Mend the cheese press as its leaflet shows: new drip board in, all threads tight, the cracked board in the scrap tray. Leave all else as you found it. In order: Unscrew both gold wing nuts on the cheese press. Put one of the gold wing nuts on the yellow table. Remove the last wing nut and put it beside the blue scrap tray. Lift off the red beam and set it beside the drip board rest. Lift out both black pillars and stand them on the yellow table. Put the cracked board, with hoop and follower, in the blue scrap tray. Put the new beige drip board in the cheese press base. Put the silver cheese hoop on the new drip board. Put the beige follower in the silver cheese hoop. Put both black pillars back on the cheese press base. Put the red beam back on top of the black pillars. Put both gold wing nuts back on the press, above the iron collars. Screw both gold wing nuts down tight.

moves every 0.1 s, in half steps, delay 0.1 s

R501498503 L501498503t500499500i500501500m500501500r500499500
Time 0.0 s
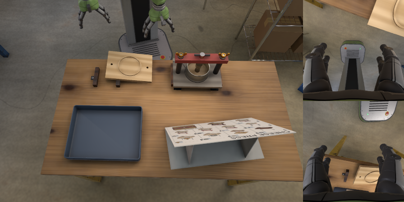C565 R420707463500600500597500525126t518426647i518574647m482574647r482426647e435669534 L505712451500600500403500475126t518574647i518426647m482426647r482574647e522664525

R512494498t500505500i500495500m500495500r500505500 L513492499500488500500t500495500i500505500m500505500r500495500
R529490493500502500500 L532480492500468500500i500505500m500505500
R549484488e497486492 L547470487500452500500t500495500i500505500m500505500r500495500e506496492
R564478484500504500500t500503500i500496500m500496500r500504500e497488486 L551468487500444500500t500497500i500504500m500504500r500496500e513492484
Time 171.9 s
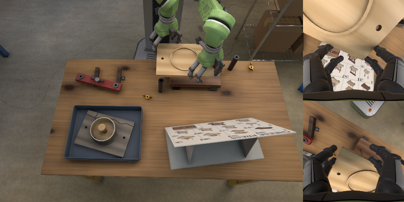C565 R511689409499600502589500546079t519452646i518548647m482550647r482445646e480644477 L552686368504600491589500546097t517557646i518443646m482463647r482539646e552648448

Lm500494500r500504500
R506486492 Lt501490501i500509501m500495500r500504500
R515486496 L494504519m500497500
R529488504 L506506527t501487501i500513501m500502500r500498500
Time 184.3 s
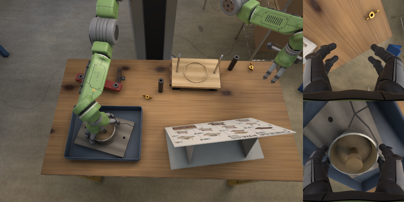C565 R442729321501600500574500568126t519429647i518571647m482571647r482429647e452655397 L637708385504600497562500578084t518550646i518450647m482450647r482550647e586660444

hold
R499498502
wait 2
Rt500506500i500495500m500494500r500505500
R499498502t500511500i500489500m500489500r500511500
Rt500511500i500489500m500489500r500511500
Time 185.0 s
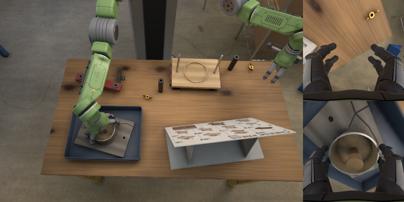C565 R442729321501600500574500568120t519432647i518568647m482568647r482432647e452654397 L637708385504600497562500578084t518550646i518450647m482450647r482550647e586660444

Rt500503501i500496501m500495501r500505501
Rt500514502i500478502m500477502r500523502
Rt500529500i500455498m500455497r500545498
Rt500541496i500440489m500441488r500559489
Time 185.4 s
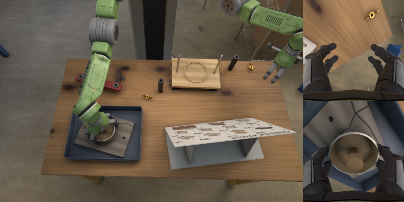C565 R442729320501600500574500568100t519442648i518558648m482557648r482443648e452654397 L637708385504600497562500578084t518550646i518450647m482450647r482550647e586660444

Ri500442490m500443489r500556489
R499486502t499534498i500448493m500449492r500550493
R501466503t499527499i500456496m500457496r500541496
R505438504t499520500i500465499m500466498r500532498
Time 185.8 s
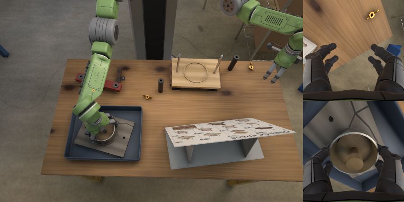C565 R442728320501600500574500568098t520443648i518558648m482556648r482445648e452654397 L637708385504600497562500578084t518550646i518450647m482450647r482550647e586660444

R510414507t499515501i500474501m500474500r500523500
R529406515t499511501i500481501m500481501r500516501
R555414524502498501500t499508501i500486501m500486501r500512501
R577436533t499506501i500489501m500489501r500509501
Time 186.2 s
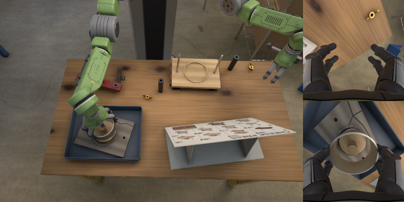C565 R447711322500600499574500568100t519442648i518558648m482556648r482444648e455652401 L637708385504600497562500578084t518550646i518450647m482450647r482550647e586660444

R594464539502498501500t499505501i500490501m500490501r500508501
R602488542
R604500543503498499500t499507501i500489501m500489501r500510501
R603504544t499510501i500485501m500485501r500514501
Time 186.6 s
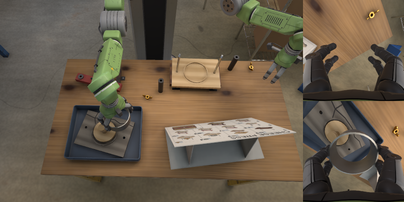C565 R467704330499600499573501569101t519441648i518558648m482557648r482443648e464655407 L637708385504600497562500578084t518550646i518450647m482450647r482550647e586660444

R604506547501496498500t499511501i500483501m500483501r500516501
R600508550t500512501i500482501m500482501r500517501
R599508554501498498500
R593506557501498498500i500483501m500483501
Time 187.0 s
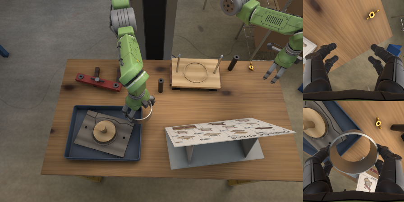C565 R487706338500600499571501570100t519442648i518558648m482556648r482444648e470658413 L637708385504600497562500578084t518550646i518450647m482450647r482550647e586660444

R591506561501498498500
R589508567501498498500t499510501m500484501r500515501
R585508571
R581506574501498498500i501484501
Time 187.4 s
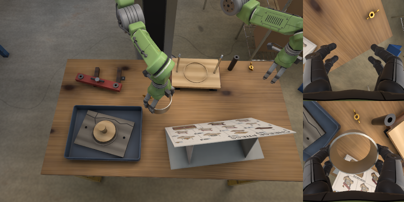C565 R510708352500600499571501571100t519442648i518558648m482556648r482444648e477662422 L637708385504600497562500578084t518550646i518450647m482450647r482550647e586660444

R578506577501496498500
R574506580i501485501m501485501r501514501
R571506583501498498500
R569508587e516504529
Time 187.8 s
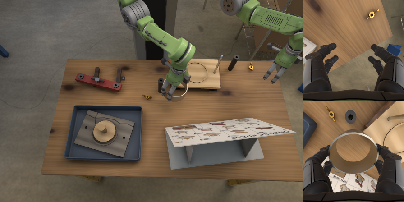C565 R527710369500600499569501572100t519442648i518558648m482556648r482444648e481664430 L637708385504600497562500578084t518550646i518450647m482450647r482550647e586660444

R567508588503498499500e517504527
R567508588e518504525
R567510588501498498500
R559514575
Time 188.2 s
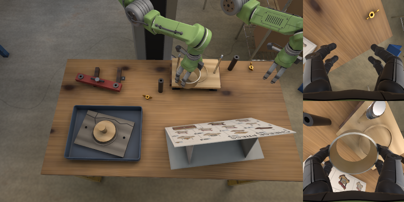C565 R543712387500600499568500573100t519442648i518558648m482556648r482444648e485665436 L637708385504600497562500578084t518550646i518450647m482450647r482550647e586660444

R546518559501498498500
R527516538
R510508517
hold
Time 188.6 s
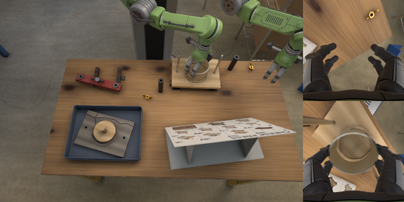C565 R552716398500600499568500574100t519442648i518558648m482556648r482444648e487667438 L637708385504600497562500578084t518550646i518450647m482450647r482550647e586660444

hold
hold
hold
hold
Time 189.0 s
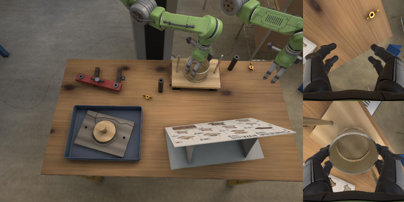C565 R552716398501600500568500574100t519442648i518558648m482556648r482444648e487667438 L637708385504600497562500578084t518550646i518450647m482450647r482550647e586660444

hold
hold
R496498500
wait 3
R497512501e500514500 Le503508497
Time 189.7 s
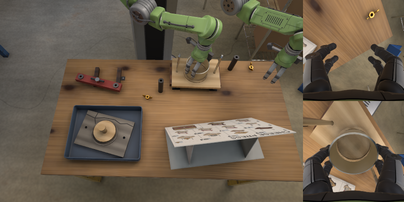C565 R552716398501600500568500574100t519442648i518558648m482556648r482444648e487667438 L637708385504600497562500578084t518550646i518450647m482450647r482550647e586660444

R497526501499500497500
R497528501i501485501m501486501r501513501
R499518502
R497510501
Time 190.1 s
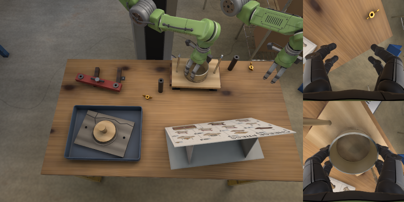C565 R552721398502600499568499574100t519442648i518558648m482557648r482444648e486670439 L637708385504600497563500578084t518550646i518450647m482450647r482550647e586661444

Rt499509501i501485501m501486501r501513501
Ri501485501m501486501r501513501
Ri501486501m501486501r501512501
Ri501486501m501487501r501512501
hold
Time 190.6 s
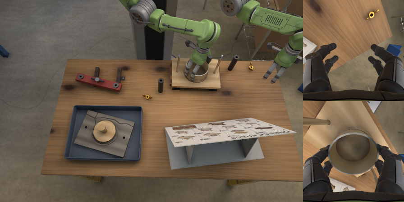C565 R552721398501600499568500574100t519442648i518558648m482557648r482444648e486670439 L637708385504600497562500578084t518550646i518450647m482450647r482550647e586661444

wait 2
R496502498
R498502499
R500502500
R499502502
R498502504t499508501i501487502m501488501r501511501
hold
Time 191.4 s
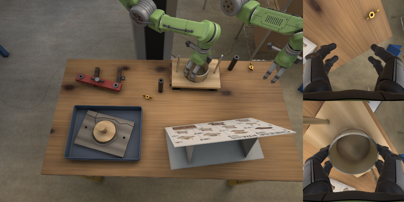C565 R553721398501600499568500574100t519442648i518558648m482557648r482444648e486670439 L637708385504600497562500578084t518550646i518450647m482450647r482550647e586661444

R496498505i501487502m501488501r501510501
R494498504i501486501m501487501r501511501
R494498504t500510501i501485501m501486501r501512501
R495498502i501484501m501485501r501513501
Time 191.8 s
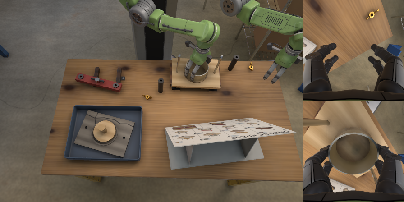C565 R552721398502600499568499574100t518442648i518558648m482557648r482444648e486670439 L637708385504600497562500578084t518550646i518450647m482450647r482550647e586661444

R494498499i501485501m501486501r501513501
R494498498i501485501m501486501r501513501
hold
R496498498
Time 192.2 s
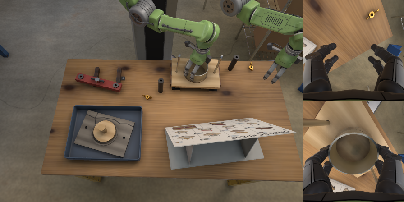C565 R552721398502600499568499574100t519442648i518558648m482557648r482444648e486670439 L637708385504600497562500578084t518550646i518450647m482450647r482550647e586661444

R499498497
hold
R501498498t499509501i501485501m501486501r501512501
R499498502
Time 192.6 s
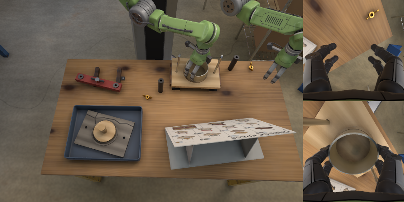C565 R552721398502600500568499574100t519442648i518558648m482557648r482444648e486670439 L637708385504600497562500578084t518550646i518450647m482450647r482550647e586661444

hold
R497500503i501486501m501487501r501511501
hold
Rt499508501i501487501m501488501r501510501
hold
